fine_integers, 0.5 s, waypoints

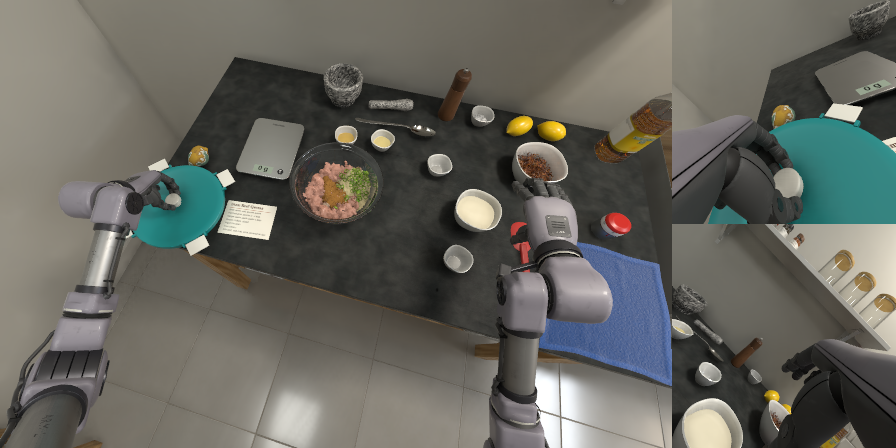R 530 -339 215, 53 -15 -84, 85 5 53, 96, tips 15 -12 123, 26 105 124, 5 106 125, -16 106 122, -40 102 103. L 546 494 67, 3 -17 -98, -98 -19 0, 29, tips 15 -24 124, 22 -67 125, 5 -69 125, -11 -40 60, -27 -38 54. Base. Head 7 66. Camera 219 7 758, 40 5 -91, 12 -99 0
53000,-33913,21545,18367,18501,3752,9600,1507,-1206,12307,2592,10543,12444,500,10634,12532,-1610,10620,12173,-3973,10204,10317,54608,49423,6664,23360,-19229,2050,2930,1486,-2389,12410,2228,-6730,12540,500,-6909,12532,-1146,-4024,5953,-2718,-3775,5421,0,0,0,1206,11511

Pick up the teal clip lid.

53017,-33968,21521,18300,18503,3643,9600,1499,-1201,12307,2592,10539,12445,500,10631,12533,-1610,10615,12175,-3972,10200,10320,54647,49418,8754,23450,-19134,2066,1403,1776,-5187,11509,2131,-5404,12137,500,-5583,12029,-1164,-4259,5565,-2735,-3950,5116,-4,-71,5,1199,11511
